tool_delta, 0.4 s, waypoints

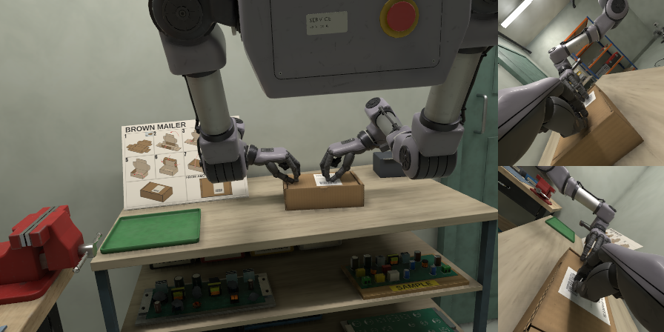R 229 336 1078, -34 94 8, -93 -35 7, 0, tips 20 45 122, 21 57 125, 5 56 125, -11 40 66, -27 38 60. L 110 335 1090, 54 84 10, -84 53 13, 0, tips 15 -43 123, 21 -56 126, 5 -56 125, -11 -40 67, -27 -38 60. Base. Camera 1268, -2 25 97, 100 8 0

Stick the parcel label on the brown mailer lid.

R449495503501500500521t496475504i500499500m500500500r500500501l500500500 L504504506499501500527t498528504i500500499m500501499r500500500l500500500 B500500500
